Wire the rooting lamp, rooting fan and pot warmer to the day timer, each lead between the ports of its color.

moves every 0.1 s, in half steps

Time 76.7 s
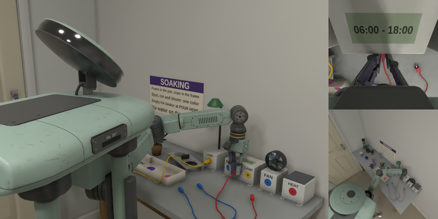C513 R576635553501600501568500427013e487589554

R499500499
R499500499501500499500
hold
hold
R499500499500500500516
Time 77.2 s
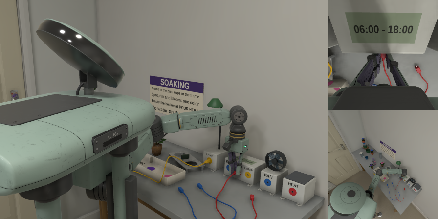C513 R576635553502600501568500427013e486589555

hold
hold
hold
hold
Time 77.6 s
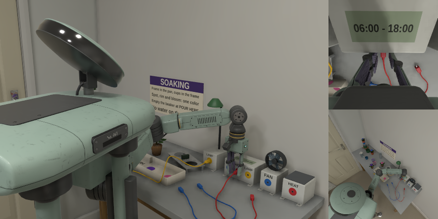C513 R575635553502600501568500427029e485589555

hold
R497490497
R492472488499498501500
R492462469497490503500
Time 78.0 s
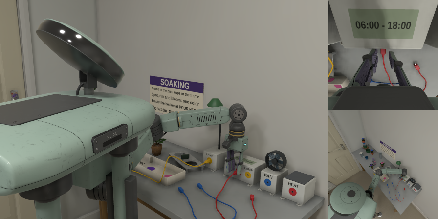C513 R574631552501600500569500428029e485588555

R500464442499478501500
R510478424499470501500
R519490418499464501500
R523498417500462500500
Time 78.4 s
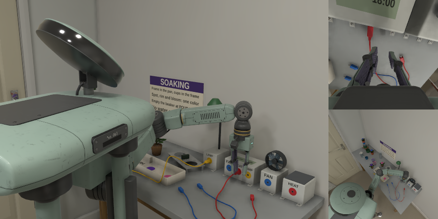C513 R577627536500600500583500445029e488584552

R523502414500460500500
R523506417500462500500
R523512420500462500500
R519518430500466500500
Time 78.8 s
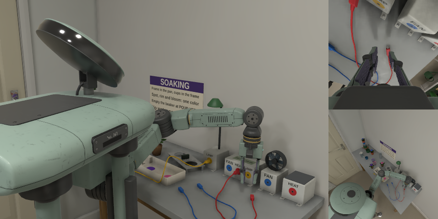C513 R582629519500600501595500469029e496582548

R516526444497474500500
R509524466497484500500
R505514485
hold
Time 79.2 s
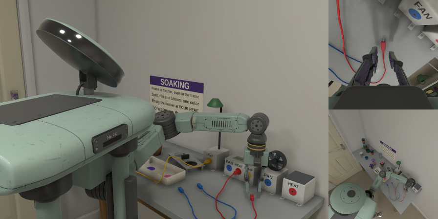C513 R583633513500600500598500479029e500582546

R500500500
hold
hold
hold
R500512500
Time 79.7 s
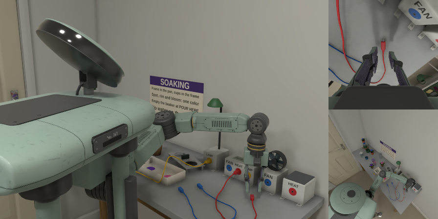C513 R583633513500600500598500479029e500583546

R500526500
R500538500
R500538500
R500534500
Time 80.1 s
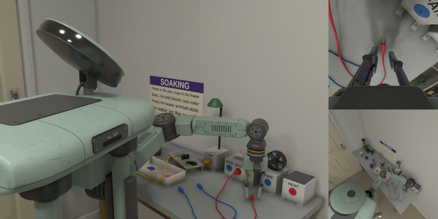C513 R583639513500600500598500479029e500586547

R500524500
R500514500
hold
hold
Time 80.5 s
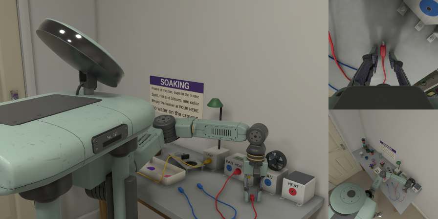C513 R583643513500600500598500479029e500587547

R500500500500500500471
hold
hold
hold
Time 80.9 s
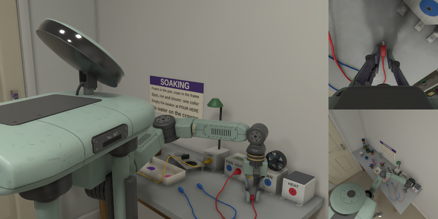C513 R583643513500600500598500479015e500587547

hold
hold
R500496500
R500480500500504500500
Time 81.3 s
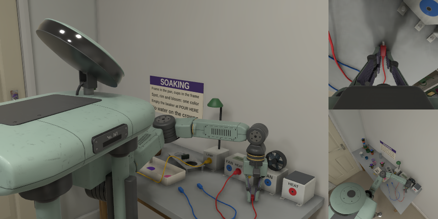C513 R583642513500600500598500479013e500587547

R501460499500510500500
R512442492501520499500
R526438487501528499500
R544454477501534501500
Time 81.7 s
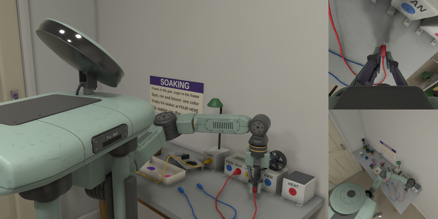C513 R586632512501600500594499467013e502583544

R559476469501538501500
R569494465501538499500
R573502464503536497500
R570510469503534497500
